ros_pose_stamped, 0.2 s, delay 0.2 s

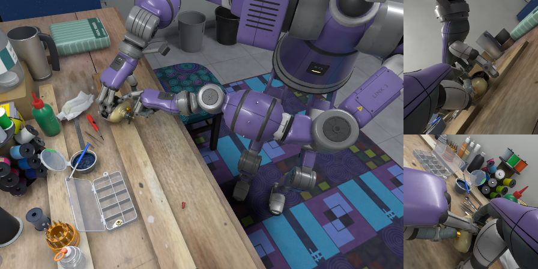R 349 -500 42, 6 -2 -100, 94 -33 6, 82, tips 15 0 125, 23 94 125, 6 99 125, -10 40 66. L 366 -441 25, 27 -54 -80, -10 81 -58, 0, tips 33 -78 94, 29 -113 120, 6 -40 64, -10 -38 59. Camera 821 -125 579, -63 -18 -75, -34 94 6
right_pose: {position: {x: 0.3492, y: -0.4997, z: 0.0419}, orientation: {x: 0.816, y: 0.577, z: 0.016, w: 0.025}}
right_gripper: {position: 0.0819}
right_thumb: {thumb_x: 0.0150, thumb_y: 0.0000, thumb_z: 0.1247}
right_index: {index_x: 0.0234, index_y: 0.0943, index_z: 0.1248}
right_middle: {middle_x: 0.0059, middle_y: 0.0994, middle_z: 0.1254}
right_ring: {ring_x: -0.0098, ring_y: 0.0401, ring_z: 0.0656}
left_pose: {position: {x: 0.3661, y: -0.4407, z: 0.0248}, orientation: {x: -0.091, y: 0.943, z: -0.297, w: 0.116}}
left_gripper: {position: 0.0000}
left_thumb: {thumb_x: 0.0326, thumb_y: -0.0779, thumb_z: 0.0945}
left_index: {index_x: 0.0288, index_y: -0.1132, index_z: 0.1198}
left_middle: {middle_x: 0.0057, middle_y: -0.0398, middle_z: 0.0641}
left_ring: {ring_x: -0.0099, ring_y: -0.0375, ring_z: 0.0587}

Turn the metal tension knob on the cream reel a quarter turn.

right_pose: {position: {x: 0.3488, y: -0.4997, z: 0.0421}, orientation: {x: 0.816, y: 0.577, z: 0.017, w: 0.026}}
right_gripper: {position: 0.0810}
right_thumb: {thumb_x: 0.0150, thumb_y: -0.0015, thumb_z: 0.1247}
right_index: {index_x: 0.0226, index_y: 0.0961, index_z: 0.1260}
right_middle: {middle_x: 0.0080, middle_y: 0.0980, middle_z: 0.1253}
right_ring: {ring_x: -0.0099, ring_y: 0.0409, ring_z: 0.0650}
left_pose: {position: {x: 0.3666, y: -0.4404, z: 0.0192}, orientation: {x: -0.091, y: 0.944, z: -0.294, w: 0.116}}
left_thumb: {thumb_x: 0.0331, thumb_y: -0.0784, thumb_z: 0.0950}
left_index: {index_x: 0.0289, index_y: -0.1062, index_z: 0.1228}
left_middle: {middle_x: 0.0058, middle_y: -0.0398, middle_z: 0.0647}
left_ring: {ring_x: -0.0099, ring_y: -0.0376, ring_z: 0.0586}
